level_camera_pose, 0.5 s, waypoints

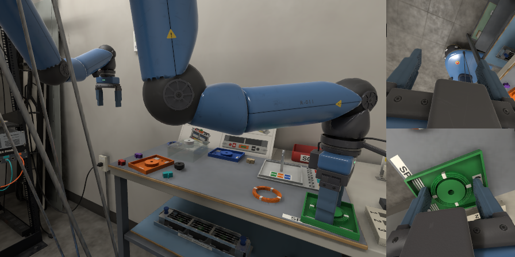R 287 234 372, 0 100 0, 69 0 72, 73. L -391 84 941, 0 100 0, 94 0 -33, 94. Base. Camera 261, 1 20 98, 100 -3 0
R572559343500600500569500572073 L402521485500600500594500467094 B500500500

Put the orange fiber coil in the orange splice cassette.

R558552353500600500577500564079
